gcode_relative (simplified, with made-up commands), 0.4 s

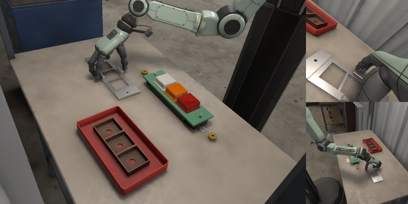R 517 -412 29, 0 0 -100, 97 -26 0, 107, tips 19 -7 149, 31 119 150, 8 119 150, -13 48 80. Base. Camera 1071 214 597, -61 -44 -65, -65 75 10

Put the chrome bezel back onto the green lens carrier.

G91 G1 X-0.1 Y0.0 Z-6.7 A0.0 B0.0 C0.0 S105.5
M100 (thumb) 0.0 1.9 0.0
M100 (index) 0.0 -1.4 0.0
M100 (middle) 0.1 -2.1 0.1
